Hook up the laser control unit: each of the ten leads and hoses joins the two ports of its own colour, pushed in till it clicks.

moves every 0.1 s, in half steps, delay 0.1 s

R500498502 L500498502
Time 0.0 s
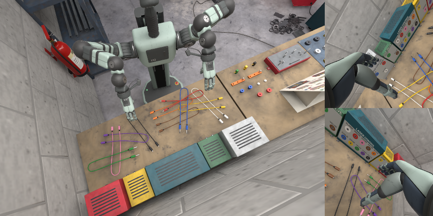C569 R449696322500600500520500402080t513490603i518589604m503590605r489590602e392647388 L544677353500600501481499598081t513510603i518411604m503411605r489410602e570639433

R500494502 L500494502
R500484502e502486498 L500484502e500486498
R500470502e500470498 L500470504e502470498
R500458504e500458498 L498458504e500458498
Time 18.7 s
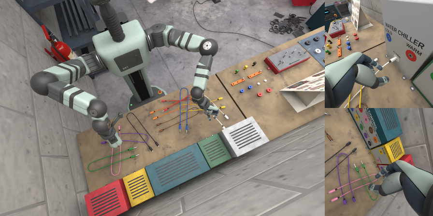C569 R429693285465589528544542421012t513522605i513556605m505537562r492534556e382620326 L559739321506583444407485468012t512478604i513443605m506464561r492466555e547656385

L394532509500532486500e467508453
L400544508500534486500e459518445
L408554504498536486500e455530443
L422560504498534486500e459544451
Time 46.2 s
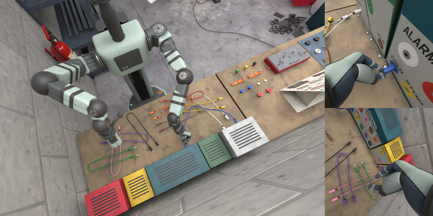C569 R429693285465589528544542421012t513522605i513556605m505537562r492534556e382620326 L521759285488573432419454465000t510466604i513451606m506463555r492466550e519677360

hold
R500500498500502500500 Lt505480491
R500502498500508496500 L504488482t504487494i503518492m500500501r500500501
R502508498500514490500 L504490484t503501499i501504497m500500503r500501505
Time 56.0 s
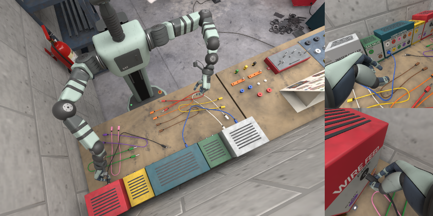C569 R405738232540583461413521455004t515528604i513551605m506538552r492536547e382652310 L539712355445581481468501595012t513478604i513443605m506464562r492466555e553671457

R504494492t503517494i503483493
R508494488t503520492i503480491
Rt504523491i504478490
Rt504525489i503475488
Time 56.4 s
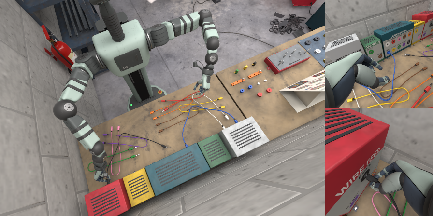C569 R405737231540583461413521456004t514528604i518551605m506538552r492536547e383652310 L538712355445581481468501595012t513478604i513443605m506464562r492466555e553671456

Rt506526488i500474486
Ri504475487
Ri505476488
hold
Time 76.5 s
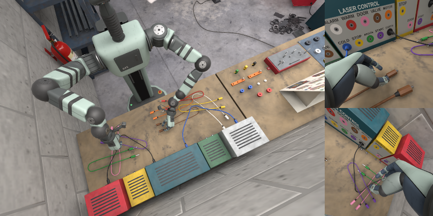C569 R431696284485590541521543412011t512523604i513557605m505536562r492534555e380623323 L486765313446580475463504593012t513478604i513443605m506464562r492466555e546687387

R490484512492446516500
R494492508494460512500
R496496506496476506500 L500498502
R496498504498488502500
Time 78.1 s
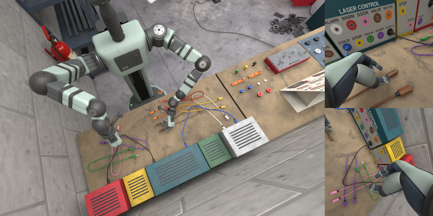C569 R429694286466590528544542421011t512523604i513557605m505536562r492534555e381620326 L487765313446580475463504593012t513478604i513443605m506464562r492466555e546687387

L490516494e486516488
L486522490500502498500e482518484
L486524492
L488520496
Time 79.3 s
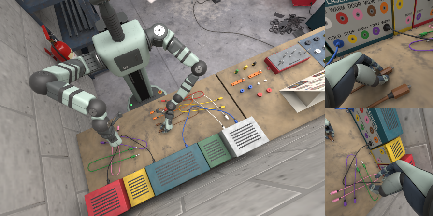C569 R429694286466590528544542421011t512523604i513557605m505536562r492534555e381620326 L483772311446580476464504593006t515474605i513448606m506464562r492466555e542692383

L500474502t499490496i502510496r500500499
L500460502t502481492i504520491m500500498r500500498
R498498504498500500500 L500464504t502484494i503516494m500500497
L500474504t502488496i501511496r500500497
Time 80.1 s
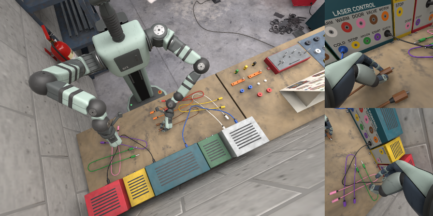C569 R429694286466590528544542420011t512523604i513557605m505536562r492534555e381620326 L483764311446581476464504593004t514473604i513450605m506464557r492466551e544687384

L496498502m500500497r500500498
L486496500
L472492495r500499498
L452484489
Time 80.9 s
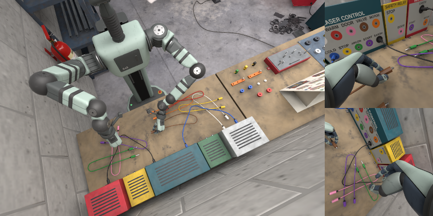C569 R429694285466590528544542420011t512523604i513557605m505536562r492534555e381620326 L468757304447581474459502591004t514473604i513450605m506463553r492465548e537687375

L515456474512460506500
L544462481514448510500
L564472488516438512500t502487496i502512496r499499499
L580480492516432514500t502484494i502515494
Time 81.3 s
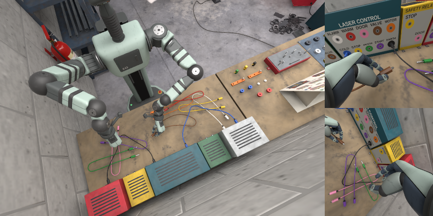C569 R429694286466590528544542420011t512523604i513557605m505536562r492534555e381620326 L476749299453580463429490570004t514473604i513450605m506463553r492464547e534687372

L588486494516432516500t502481493i503517493
L596494496514434518500t503479491i504520491e494516500
L602500497510434518500t503477490i504522489e498510502
L604508499508436520500t503479492i504521491m500499499e502496502
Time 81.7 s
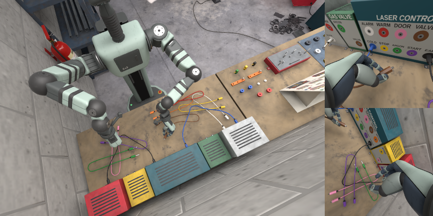C569 R429694286466590528544542420011t512523604i513557605m505536562r492534555e381620326 L496747297464578450407474527003t515472604i513450605m506463553r491463546e533689372

L602512499506440520500t502478491i504522490e510476500
L596516500502446518500t501484495i502516494e510478502
L590518500500450516500t501489496i502511496e508490504
L580522502500456514500t501489497i501511496e506502506
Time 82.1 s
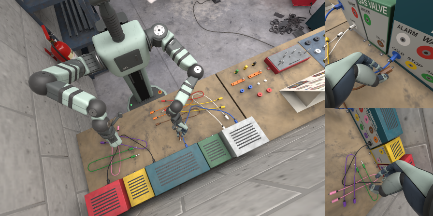C569 R429695286466590528544542420011t512523604i513557605m505536562r492534555e381620326 L518751296477575439409461487004t515473604i513450605m506462552r491463546e535686373

L570522502500464512500e504510508
L562522502500474508500
L554522503498482506500
L546520503498486504500
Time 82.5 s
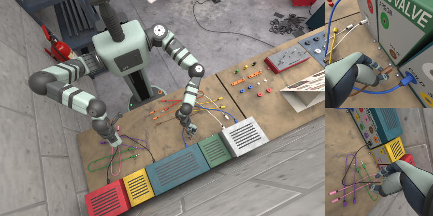C569 R429694286466590528544542420011t512523604i513557605m505536562r492534555e380619326 L532756296485573434417454468005t516473604i513450605m506462552r491463546e537688376

L536518503500490502500
L524512503500494502500
L516506502
L508502502498498500500
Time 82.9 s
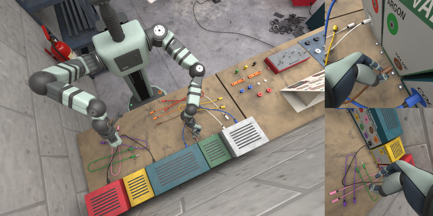C569 R429694286466590528544542420011t512523604i513557605m505536562r492534555e380619326 L539759296487573433419453464005t516473604i513450605m506462552r491463546e538688377

hold
hold
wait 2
L500498498500506500500
L502498494500510500500
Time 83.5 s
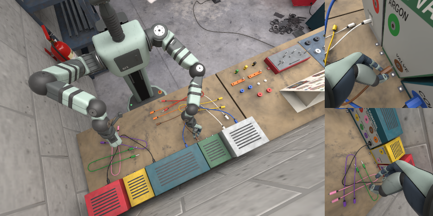C569 R429694286466590528544542420011t512523604i513557605m505536562r492534555e380619326 L539759296487573433419453464005t516473604i513450605m506462552r491463546e538688377

L504498494502512500500
L502498494500512500500
Lt499488496
L500498502500502500500
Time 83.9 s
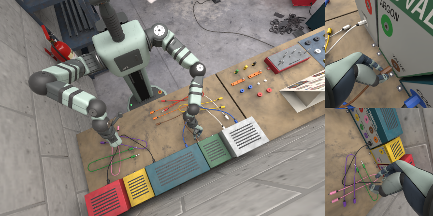C569 R429694286466590528544542420011t512523604i513557605m505536562r492534555e381619326 L540759294482573434417453471005t516473604i513450605m506462552r491463546e539688377

hold
hold
hold
hold
L500500498
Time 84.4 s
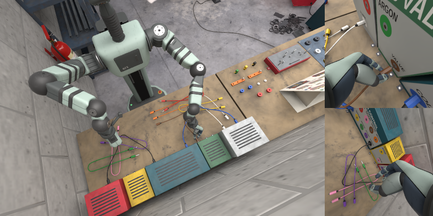C569 R429694286466590528544542420011t512523604i513557605m505536562r492534555e381619326 L540759294482573434417453471005t515473604i513450605m506462552r491463546e539688377

L502500494
L504498492
L504498494
L502496496
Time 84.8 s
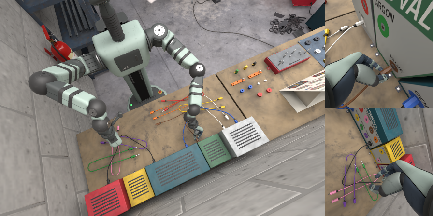C569 R429694286466590528544542420011t512523604i513557605m505536562r492534555e381619326 L540759293482573434417453471005t514473604i513450605m506462552r491463546e537687376

L502494494t502486495i503514495
L502494490t502483493i503517493
L502494486t503481492i504519492
R500500500 Lt503478491i504522490
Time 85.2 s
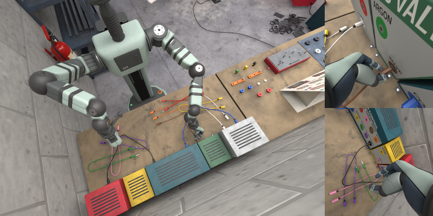C569 R429694286466590528544542420011t512523604i513557605m505536562r492534555e381619326 L541759292482573435417453471004t514472604i513449605m506462552r491463546e536687375

Lt504476490i505524488
Lt504475489i505525487
hold
L500494492t505471485i506529484
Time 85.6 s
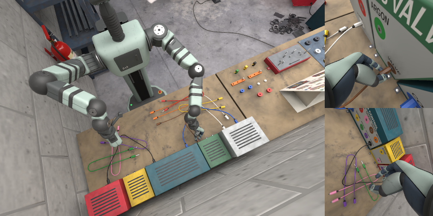C569 R429694286466590528544542420011t512523604i513557605m505536562r492534555e381620326 L541759292482574435417453471004t514472604i513450605m506462552r491463546e536687375

L502492488t505468483i507531482
L502492484t505468482i507532481
L502490482
L500490480t506468482
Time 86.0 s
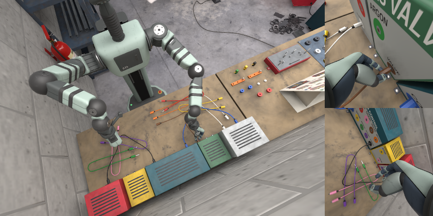C569 R429694286466590528544541420011t512523604i513557605m505536562r492534555e381620326 L542759291482574435417453470003t514471604i513449605m506462552r491463546e535687374

hold
hold
L500492486
hold
hold
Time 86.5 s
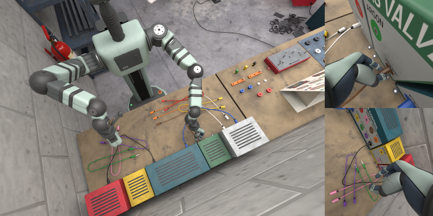C569 R429694286466590528544541420011t512523604i513557605m505536562r492534555e381620326 L542759290482574435417453470003t513470603i513449605m506462552r491463546e535687373

R496514498 Lt505476489i505526487
R494530494 L500492488t502491497i502510497
R488554490502502496500 L500494492498500500500t500501500i500499500
R484576486502504488500e467550471 L500496496
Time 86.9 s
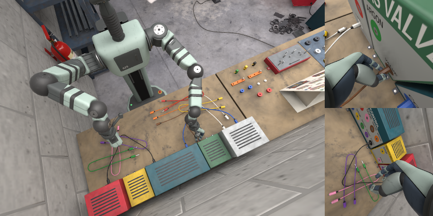C569 R428701285467590529544542420011t512523604i513557605m505536562r492534555e380623324 L542759290481574435417453470004t512471603i513447606m506462552r491463546e535687373

R478596483501508476500 L498498500500500498500t501501500
R474608485501512466500 L496498508t501501500i500501500
R472612487501516454500 L496490516t500503500i500498500
R472614489499520446500 L499480522t500504500i500497500
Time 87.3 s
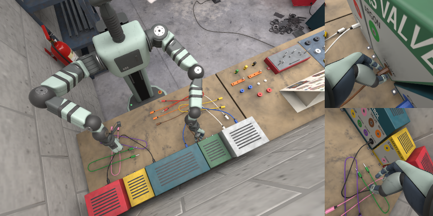C569 R424724280492594532546532417011t512523604i513557605m505536562r492534555e363639318 L542758290482574435416454470007t513473603i513445606m506462552r491463546e536686374

R476612489495520446500 L499460528500502500500i500497499
R478612489491520446500 L499442536500506498500t500503500i500499499m500501502r500501501
R480604492489518450500 L499426550500516496500m500501505r500502505
R482592494489516456500 L494418562502526492500t500502501m500502506r501502505
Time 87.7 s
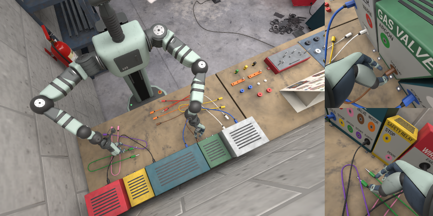C569 R421748278533591526543511410011t512523604i513557605m505536562r492534555e346661321 L541747298480574436414455475011t513477603i513443605m506463554r491465548e544681381

R486578498489514464500 L494412572500538488500t500501501i500500501m499501506r501502506e554444567
R492558500491510474500e498560504 L494418580500548484500m499500505r500501505e554436579
R496538500492506484500 L496426590500556482500
R498520502496504492500 L498434596498560482500m500500502r500500502
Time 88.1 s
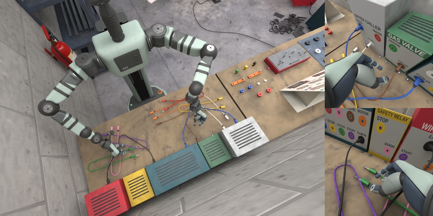C569 R419761276552583518536497407011t512523604i513557605m505536562r492534555e344674323 L539729315468577445406466506012t512478604i513443606m505464561r491467554e555669399

R502508502498502496500 L500440600494562484500m500500502
L498446600492564484500m500500501
L500454598490566482500
L500460594488568484500
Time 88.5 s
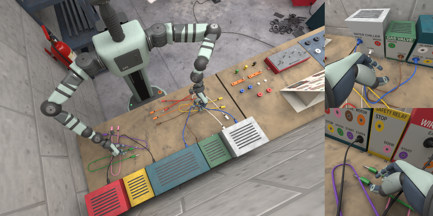C569 R420762277554583517535496407011t512523604i513557605m505536562r492534555e344675323 L538718336456580459416479550012t512478604i513443606m505464562r492466555e560666431

L500468584486568486500
L502474570484568488500
L503484550484562490500
L503490534486554492500
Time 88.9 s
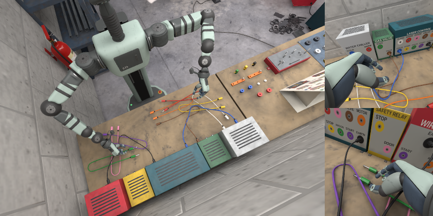C569 R420762277554583517535496407011t512523604i513557605m505536562r492534555e345675323 L538712352447581474449494586012t512478604i513443606m505464562r492466555e554667454

L502494520490540494500
L500496510494524498500
L498498506496512500500
hold
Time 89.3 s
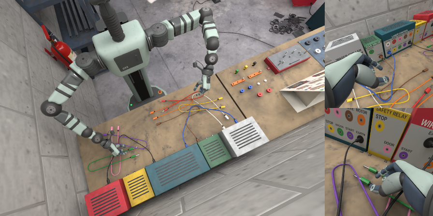C569 R420763276554583517535496407011t512523604i513557605m505536562r492534555e345675323 L538711355445581481468500595012t512478604i513443606m505464562r492466555e553668456

hold
hold
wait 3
R500498500
hold
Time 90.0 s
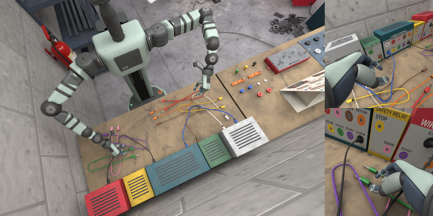C569 R420762276554583517535496407011t512523604i513557605m505536562r492534555e345675323 L538711355444581481468500595012t512478604i513443606m505464562r492466555e553668456

hold
hold
R504504502
R508510502
R514518502500498500500
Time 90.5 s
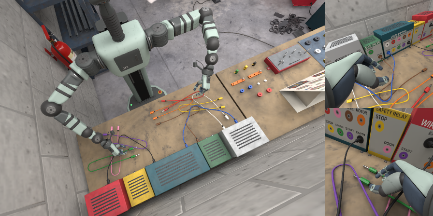C569 R420763276554583517535496407011t512523604i513557605m505536562r492534555e346676322 L538711355445581481468500595012t512478604i513443606m505464562r492466555e553668456

R520524502
R518526504498498498500
R512524502
R506518504
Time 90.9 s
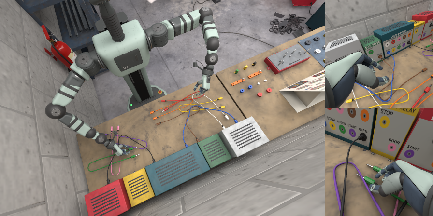C569 R424768277554582517537495407011t512523604i513557605m505536562r492534555e350680319 L538711355444581481468500595012t512478604i513443606m505464562r492466555e553668456

R502510502
R500504502
Rt500499500
hold
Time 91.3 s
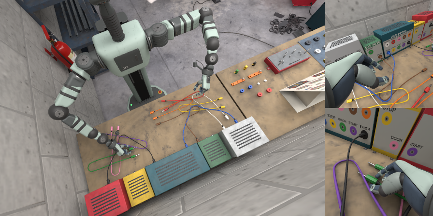C569 R425770277554582517537495407011t513523604i513557605m505536562r492534555e351681319 L538711355445581481468500595012t512478604i513443606m505464562r492466555e553668456

hold
Rt500499501
hold
R498500502500500502500
Rt500501500
Rt500504500i500496500
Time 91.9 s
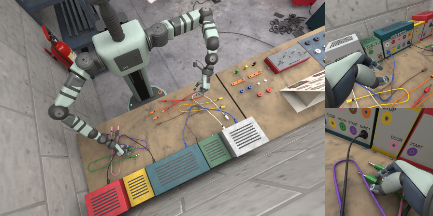C569 R425770277554583517537496407010t513523605i513557605m505536562r492534555e351680319 L538711355444581481468500595012t512478604i513443606m505464562r492466555e553668456

Rt499505500
R502500500t499505500
R502500500t499505499i500496500
R496498500t499502499i500496500
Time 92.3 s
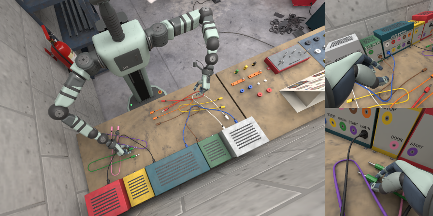C569 R425770277553583517537496407005t513527605i513553605m505536562r492534555e352680319 L538711355445581481468500595012t512478604i513443606m505464562r492466555e553668456

R488496498t500511497i501491498r500500499
R480490496t501520493i503482493m500500498r500500498
R474482493t501518494i503484494m500500497
R478472495t501514496i502488496r500500497
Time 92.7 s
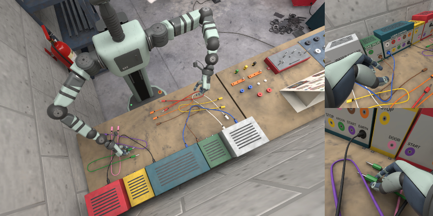C569 R421769276553583517537496407002t513529604i513552605m505536560r492534554e349679320 L538711355444581481468500595012t512478604i513443606m505464562r492466555e553668456

R486468498m500500497
R494472500502500500500m500500497r500500498
R498480502r500500498
R500488500
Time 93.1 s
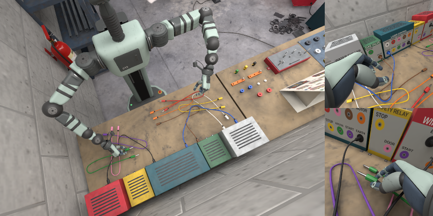C569 R420763275553583518537496407002t513529605i513552605m506536557r492534551e346675322 L538711355445581481468500595012t512478604i513443606m505464562r492466555e553668456

Rm500500497r500500498
hold
Rr500501498
R500496502
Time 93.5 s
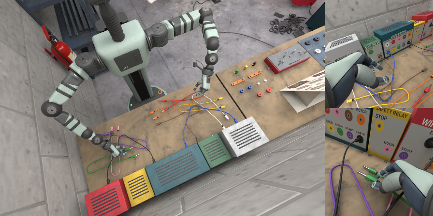C569 R420763275553583518537497407002t513529605i513552605m506536554r492534549e346675322 L538711355445581481468500595012t512478604i513443606m505464562r492466555e553668456

R500486502m500501499
R500470502
R502446504500500498500m500501499r500501499
R508424506500502494500
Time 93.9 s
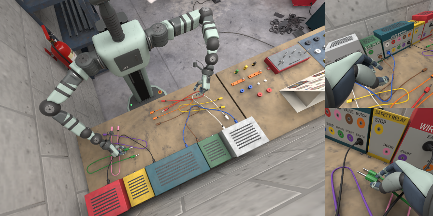C569 R420756275554582518537496407003t513529605i513552605m506537553r492535548e343671323 L538711355444581481468500595012t512478604i513443606m505464562r492466555e553668456

R520410512504502490500
R532406519506502486500
R545414527506504482500e480488517
R555420533509506478500
